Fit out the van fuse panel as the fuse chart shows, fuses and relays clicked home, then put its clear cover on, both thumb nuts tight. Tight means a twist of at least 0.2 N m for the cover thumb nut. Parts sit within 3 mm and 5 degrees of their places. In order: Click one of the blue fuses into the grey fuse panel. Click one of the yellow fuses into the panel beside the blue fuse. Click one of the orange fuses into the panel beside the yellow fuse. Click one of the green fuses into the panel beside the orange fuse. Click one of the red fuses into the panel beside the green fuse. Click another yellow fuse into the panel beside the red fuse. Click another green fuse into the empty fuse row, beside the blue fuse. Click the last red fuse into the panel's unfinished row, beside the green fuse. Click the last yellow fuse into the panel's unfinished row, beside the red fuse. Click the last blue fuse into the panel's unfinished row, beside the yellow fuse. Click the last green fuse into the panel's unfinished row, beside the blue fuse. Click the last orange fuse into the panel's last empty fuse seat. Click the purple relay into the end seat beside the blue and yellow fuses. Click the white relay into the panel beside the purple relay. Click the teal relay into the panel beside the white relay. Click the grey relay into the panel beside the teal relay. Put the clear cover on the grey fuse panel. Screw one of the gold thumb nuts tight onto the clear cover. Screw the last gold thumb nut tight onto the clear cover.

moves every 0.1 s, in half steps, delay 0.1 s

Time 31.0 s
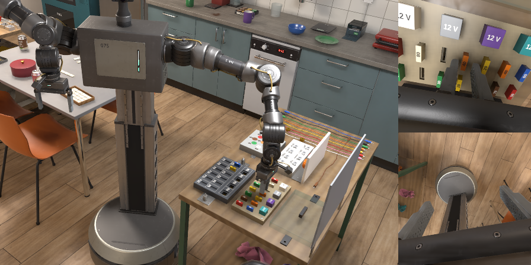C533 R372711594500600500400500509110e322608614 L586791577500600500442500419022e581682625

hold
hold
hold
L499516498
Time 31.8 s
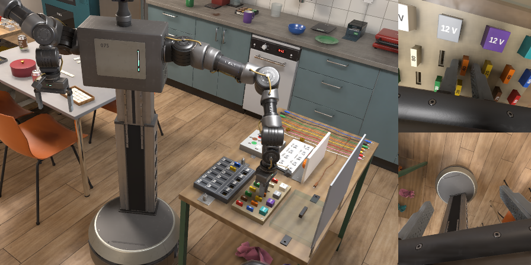C533 R372711594500600500400500509110e322608614 L586795577500600500442500419022e580684623

hold
hold
L498498501500500500478
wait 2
L499500498
hold
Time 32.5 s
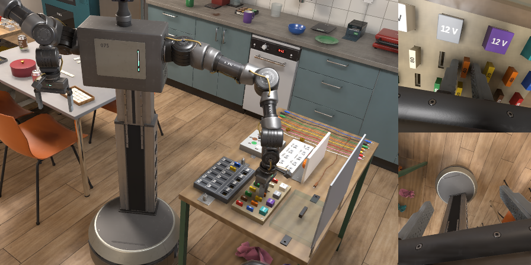C533 R372711594500600500400500509110e322608614 L586796577500600500442501419022e579685622

hold
hold
hold
L500494500
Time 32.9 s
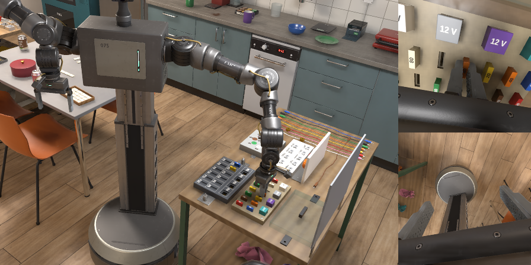C533 R372711594500600500400500509110e322608614 L586796577500600500442501419008e579685622

L500470500
L496442505
L475432525497500499500
L448440548495500496500
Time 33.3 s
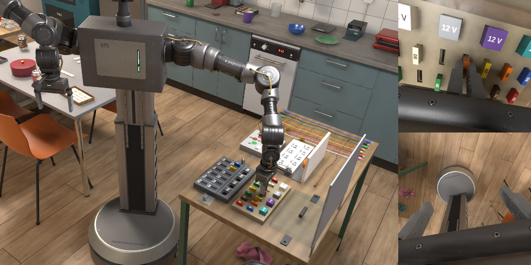C533 R372711594500600500400500509110e322608614 L586791577500600500442501419008e581682624

L426464570495500494500
L415484579494500492500
L410498583494500492500
L408502582493500490500
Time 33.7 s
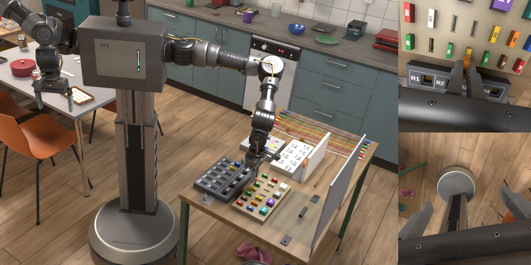C533 R372711594500600500400500509110e322608614 L573783588505600497442500418008e585677637

L408502582494500492500
L412506578494500492500
L433522562
L456538541
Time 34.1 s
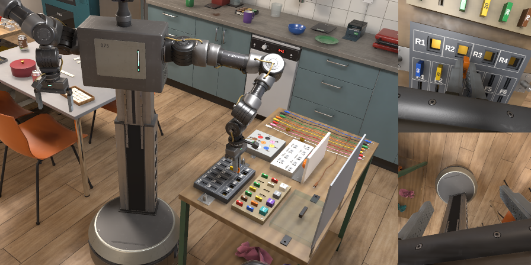C533 R372711594500600500400500509110e322608614 L554784605512599491442500418008e586678640

L478534518
L493518504
L500504500
hold
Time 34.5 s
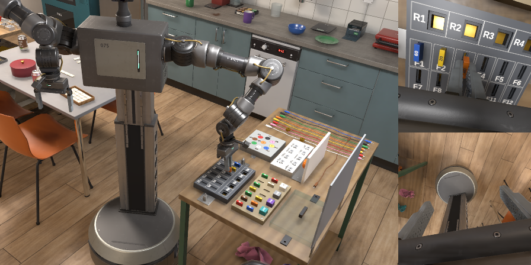C533 R372711594500600500400500509110e322608614 L550789609512599491442500418008e585680638

hold
hold
L499510498
L499520498502502499500
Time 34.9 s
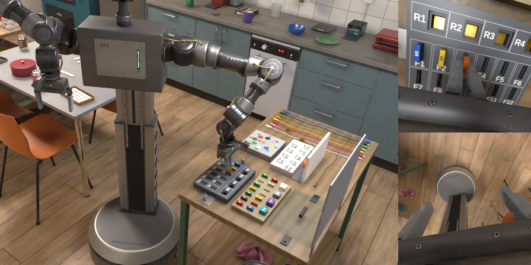C533 R372711594500600500400500509110e322608614 L550789609512599491442500418008e585680638

L496520502504502503500
L496510502505500506500
L500506500510500515500
L503510496516500521500
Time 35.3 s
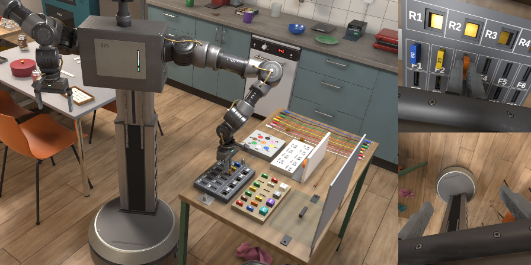C533 R372711594500600500400500509110e322608614 L550792609509599494442501419008e585681636

L503518496511500517500
L502526499e495506487
L502528499e495504482
L500532500e491512478
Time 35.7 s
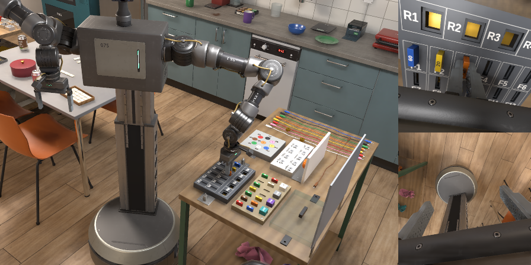C533 R372711594500600500400500509110e322608614 L550794609500600500442500419008e585681636

L500534500e493514483
Le493514483
hold
L500524500
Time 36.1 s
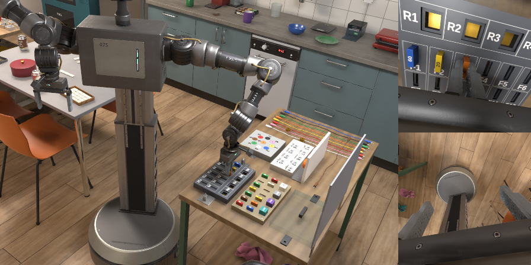C533 R371711595500600500400500509110e322608614 L550795609501600500442500419008e585681635

hold
L500518500
L500508500
L500504500501500502514
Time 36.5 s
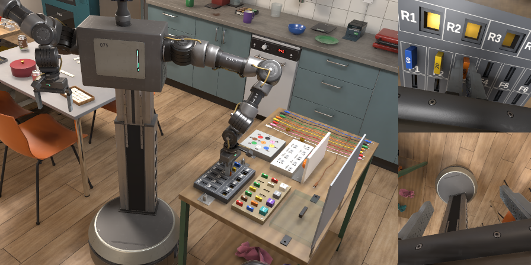C533 R371711595500600500400500509110e322608614 L550795609501600500442500419008e585681635

hold
hold
hold
hold
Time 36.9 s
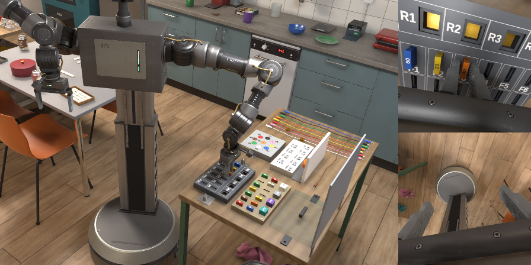C533 R372711594500600500400500509110e322608614 L550796609500600500442500419022e585681635

hold
L502486499
L502462499
L519450488
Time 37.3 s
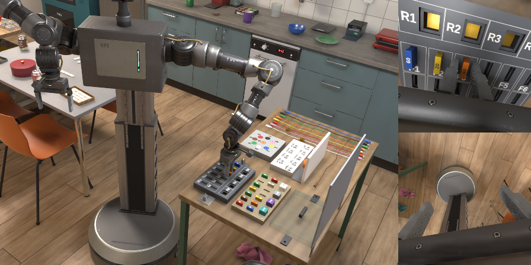C533 R372711594500600500400500509110e322608614 L551793608500600500442500419022e585680637

L549456472
L579474456
L593488449
L596498447502500499500
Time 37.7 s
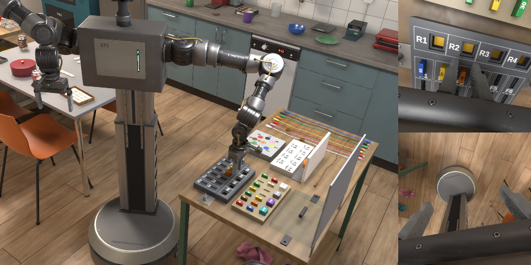C533 R372711594500600500400500509110e322608614 L563787602500600500442500419022e587676642

L596502447
L582510454
L559524467
L533526481
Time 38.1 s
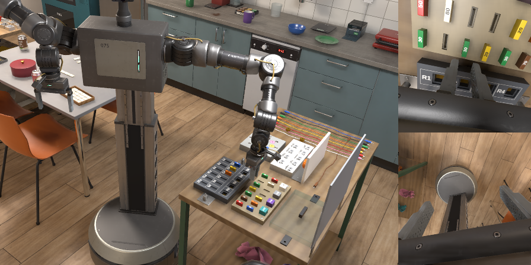C533 R372711594500600500400500509110e322608614 L579789593500600501442500419022e586678638

L514518493
hold
hold
hold
